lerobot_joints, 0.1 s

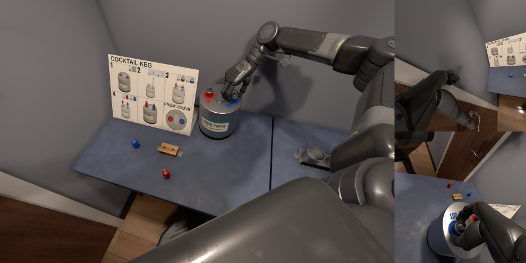R joints 94 63 -106 76 133 -75 -89, 449 -359 213, 0 1 -100, -4 100 1, 38, tips 14 20 125, 23 73 125, 6 73 125, -10 40 66, -21 39 59. L joints 10 128 28 99 122 -81 24, 343 353 612, 0 0 -100, -100 0 0, 96, tips 15 12 123, 21 -106 124, 4 -106 125, -13 -107 122, -28 -104 102. Torso joints 379. Base. Head -23 54. Camera 57 -30 661, 53 -23 -81, -40 -92 0
{"right_j1.pos": 94.2, "right_j2.pos": 63.3, "right_j3.pos": -106.0, "right_j4.pos": 76.4, "right_j5.pos": 133.1, "right_j6.pos": -74.8, "right_j7.pos": -89.1, "right_grip.pos": 40, "right_thumb_x.pos": 14.4, "right_thumb_y.pos": 20.1, "right_thumb_z.pos": 124.5, "right_index_x.pos": 23.5, "right_index_y.pos": 73.0, "right_index_z.pos": 125.5, "right_middle_x.pos": 6.1, "right_middle_y.pos": 73.2, "right_middle_z.pos": 125.1, "right_ring_x.pos": -9.7, "right_ring_y.pos": 40.3, "right_ring_z.pos": 66.0, "right_little_x.pos": -21.4, "right_little_y.pos": 38.7, "right_little_z.pos": 59.4, "left_j1.pos": 9.8, "left_j2.pos": 127.6, "left_j3.pos": 28.2, "left_j4.pos": 99.0, "left_j5.pos": 122.0, "left_j6.pos": -81.2, "left_j7.pos": 24.3, "left_grip.pos": 100, "left_thumb_x.pos": 15.0, "left_thumb_y.pos": 12.0, "left_thumb_z.pos": 123.1, "left_index_x.pos": 21.1, "left_index_y.pos": -105.7, "left_index_z.pos": 124.2, "left_middle_x.pos": 4.0, "left_middle_y.pos": -106.2, "left_middle_z.pos": 125.3, "left_ring_x.pos": -12.6, "left_ring_y.pos": -106.9, "left_ring_z.pos": 121.5, "left_little_x.pos": -28.2, "left_little_y.pos": -104.4, "left_little_z.pos": 102.2, "t1.pos": 379.0, "forward.pos": 0.0, "left.pos": 0.0, "turn_left.pos": 0.0, "pan.pos": -23.4, "tilt.pos": 54.4}

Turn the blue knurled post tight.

{"right_j1.pos": 93.5, "right_j2.pos": 53.0, "right_j3.pos": -106.7, "right_j4.pos": 64.7, "right_j5.pos": 132.2, "right_j6.pos": -93.3, "right_j7.pos": -114.0, "right_grip.pos": 40, "right_thumb_x.pos": 14.5, "right_thumb_y.pos": 20.0, "right_thumb_z.pos": 124.5, "right_index_x.pos": 23.4, "right_index_y.pos": 73.0, "right_index_z.pos": 125.5, "right_middle_x.pos": 6.1, "right_middle_y.pos": 72.6, "right_middle_z.pos": 125.1, "right_ring_x.pos": -9.8, "right_ring_y.pos": 40.4, "right_ring_z.pos": 65.8, "right_little_x.pos": -20.8, "right_little_y.pos": 38.6, "right_little_z.pos": 59.5, "left_j1.pos": 9.8, "left_j2.pos": 127.6, "left_j3.pos": 28.3, "left_j4.pos": 98.9, "left_j5.pos": 122.0, "left_j6.pos": -81.3, "left_j7.pos": 24.3, "left_grip.pos": 100, "left_thumb_x.pos": 15.0, "left_thumb_y.pos": 12.0, "left_thumb_z.pos": 123.1, "left_index_x.pos": 21.1, "left_index_y.pos": -105.7, "left_index_z.pos": 124.2, "left_middle_x.pos": 4.0, "left_middle_y.pos": -106.2, "left_middle_z.pos": 125.3, "left_ring_x.pos": -12.6, "left_ring_y.pos": -106.9, "left_ring_z.pos": 121.5, "left_little_x.pos": -28.2, "left_little_y.pos": -104.4, "left_little_z.pos": 102.2, "t1.pos": 378.5, "forward.pos": -0.2, "left.pos": 0.1, "turn_left.pos": 0.0, "pan.pos": -23.4, "tilt.pos": 54.4}
